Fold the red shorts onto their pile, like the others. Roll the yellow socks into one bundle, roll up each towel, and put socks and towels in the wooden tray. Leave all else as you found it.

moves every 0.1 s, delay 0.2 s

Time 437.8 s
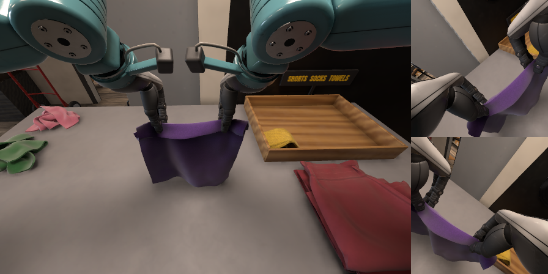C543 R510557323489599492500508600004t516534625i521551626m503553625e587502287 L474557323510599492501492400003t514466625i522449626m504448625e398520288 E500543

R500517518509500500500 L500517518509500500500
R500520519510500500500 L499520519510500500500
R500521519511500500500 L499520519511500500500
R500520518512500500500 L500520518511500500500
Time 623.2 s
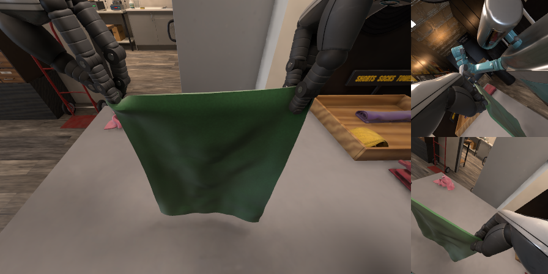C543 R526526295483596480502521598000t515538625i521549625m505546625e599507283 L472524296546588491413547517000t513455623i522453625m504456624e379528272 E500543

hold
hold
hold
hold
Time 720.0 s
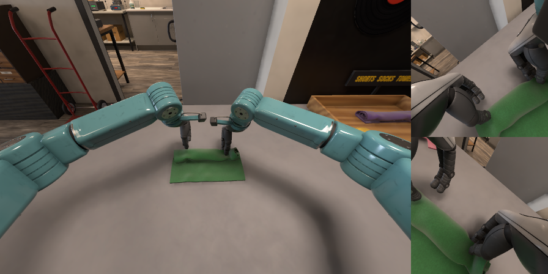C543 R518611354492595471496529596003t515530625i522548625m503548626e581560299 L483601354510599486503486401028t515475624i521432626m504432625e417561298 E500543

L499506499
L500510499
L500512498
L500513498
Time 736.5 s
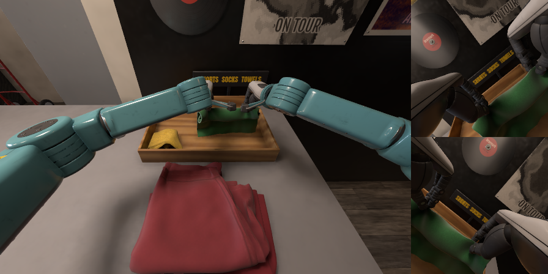C543 R537579377490590542500458591002t515532625i522549625m503549627e601554291 L502579378510590542500542409000t515465624i522453625m505454625e431555303 E500543

R500516516 L500516516
R501516515 L500516516501500500500
R501515515502500500500 L501515515502500500500
R501516516 L500515515
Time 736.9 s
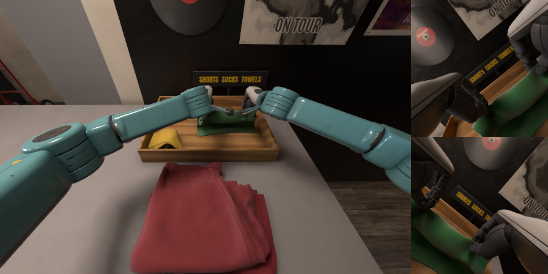C543 R537587384490590543500456590002t515532625i522549625m503549627e597558292 L502587385510590543500543410000t515465624i522453625m505454625e435558302 E500543

R500516516 L501516515502500500500
R501516515502500500500 L500516516
R501515514 L501516515502500499500e514501499
R500513512502500500500 L500513512e512501499
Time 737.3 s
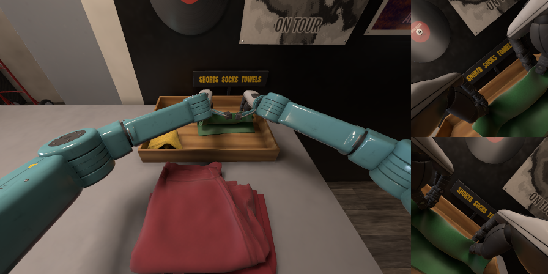C543 R538595392490589545499454589002t515532625i522549625m503549627e592562294 L502594393509589545500545411000t515465624i522453625m505454625e441561301 E500543

R500509509 L500508508501500500500
R500505504 L500505504
hold
hold
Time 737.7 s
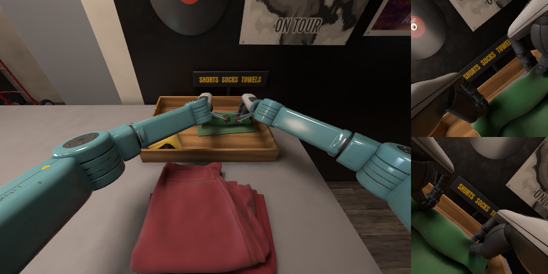C543 R538599396490588547499453588002t515532625i522549625m503549627e588564295 L502599397510588546500547412000t515465624i522453625m505454625e445562301 E500543

hold
R500501498 L500500497501500500500
R500501496501501500500 L501500493
R501500493502501500500 L500501489502500500500
R501501490502500501500e509501496 L500502487502500500500
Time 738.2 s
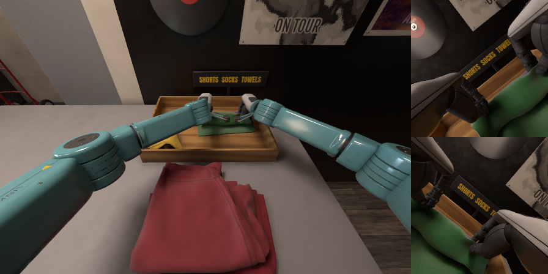C543 R537599396490588547499453588002t515532625i522549625m503549627e589564295 L502599396510588547500547412000t515465624i522453625m505454625e445562301 E500543

R500502489502500500500e510502495 L500502486502500500500
R500501489502500500500 L500502485
R499503488 L500504485501500500500
R500504487501500500500 L500504486502500500500
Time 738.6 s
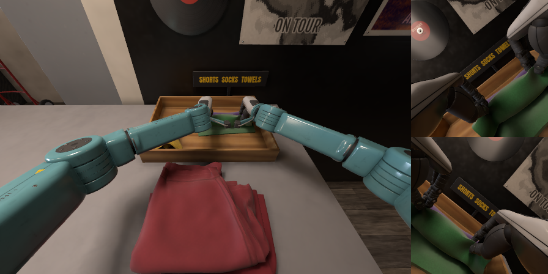C543 R538599392491586549500451587002t515532625i522549625m503549627e592565293 L503599391510586549500550413000t515465624i522453625m505454625e440565301 E500543

R500505486501500500500 L499506487
R500506487501500500500 L499507487e494503498
R500508488501500500500 L500508488e494503498
R499509488 L500508489
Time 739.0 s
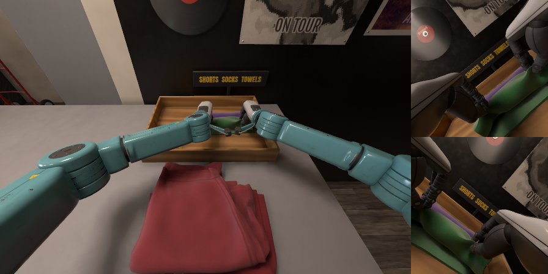C543 R538601385490586551500449586002t515532625i522549625m503549627e596568289 L502601384510585551500551414000t515465624i522453625m505454625e435568299 E500543

R499511489 L500511489500500500500
R500510491 L499510490
R500510492 L499509493
R500508495 L500507495
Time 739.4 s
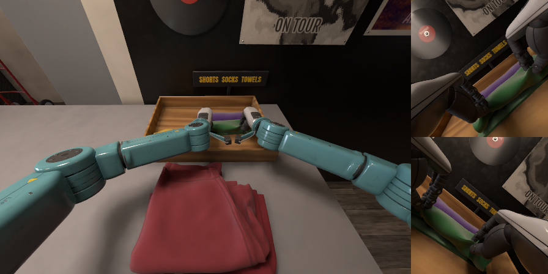C543 R537604381490585552500448586002t515532625i522549625m503549627e598571287 L502605379510585551500552414000t515465624i522453625m505454625e433570298 E500543

R499506497
R499504499 L500502500
hold
hold
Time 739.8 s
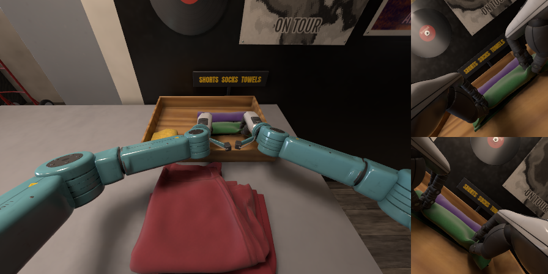C543 R537607379490585552500448585002t515532625i522549625m503550627e598573286 L502607377510585552500552414000t515465624i522453625m505454625e432572297 E500543

R499501500t504537484 L500499500t504468486m500510493
R499499499t503528489i498486493m502493494 L500498499t502477491i498512494m500504496
Rt501510496i499505500m501507497 Lt501493498i499493501m499491499
Rt501496499i500515500m501512500 L499499500t500506500i500484500m499486500
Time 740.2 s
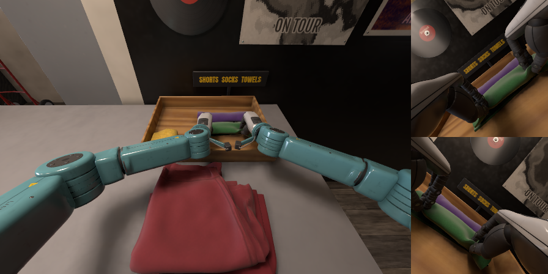C543 R537606378491585552500448585003t514532625i521549625m503550627e599572286 L502607377510585551500552414000t515465624i521452625m505453625e432572297 E500543

Rt501494499i501517500m501513499 Lt501509501i502484500m500487500
Rt501492500i501514499m501512500 Lt501511501i502486499m500487500
R500500501t500496500i501507499m501510499 Lt500505501i501494501m500493501
Ri500501500m500503500 Lt500501500i500499500
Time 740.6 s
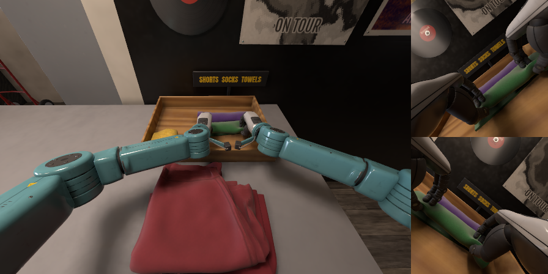C543 R537607378490585551500448586020t515529624i521564625m504563625e599572286 L502607377510585551500552414016t515469624i521437625m504439625e432572297 E500543

Ri500498500m500499500
Ri500498501 Lm500501500
Rm500498500
R500499499
R500497495 L500497496
R500493491 L500492491
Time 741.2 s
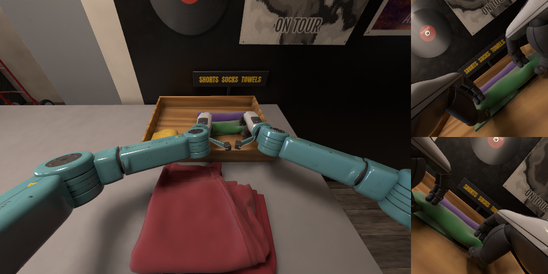C543 R537606378490585551500448586026t515527624i521567626m505567625e598572286 L502607377510585551500552414023t515472624i521434625m504435626e432572297 E500543

R500486489 L500486488
R500480488e509489499 L499481488e493491503
R499478488e509487500 L499478489
R500478488499500500500 L499477490499500500500
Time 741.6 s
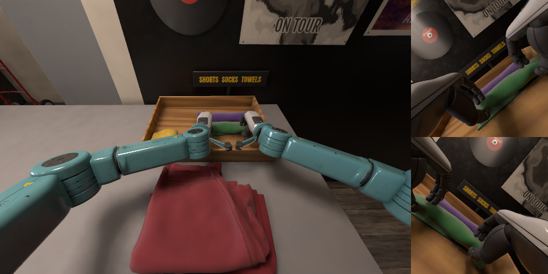C543 R537603375490585551500448586025t515527624i521567626m505567625e601572285 L502603374510585551500552414022t515472624i521435625m504435625e430572297 E500543

R500477489497500500500 L497476491498500500500
R500476490497500500500 L496476491497500500500
R499476491496500500500 L495476492496500501500
R499476492495500500500 L494476493495500501500
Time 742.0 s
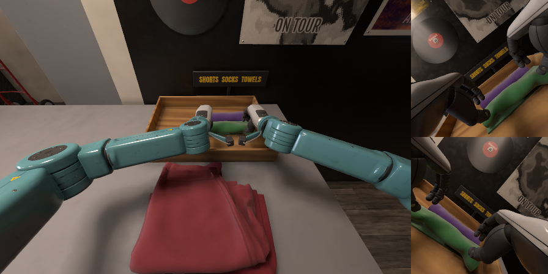C543 R537592369490586550500450587025t515527624i521567626m505567625e605565285 L501592368510586550500550414022t515472624i521434625m504435625e426566299 E500543

R500476492494500500500 L493475495495500500500e494482504
R500476492494500500500 L492476495494500500500
R500477494493500500500 L491476496493500500500
R499478495493499500500e498481506 L491477498493500500500
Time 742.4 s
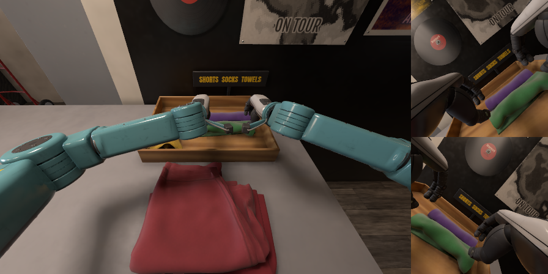C543 R537583366490589544500456590025t515527624i521567626m505567625e605560286 L499583366510589545500545411022t515472624i521434625m504435625e424561300 E500543

R500481497494499500500 L492481499494500500500
R501487498496500500500 L495486500495500500500
R500493499 L497492500
R499498500499500500500
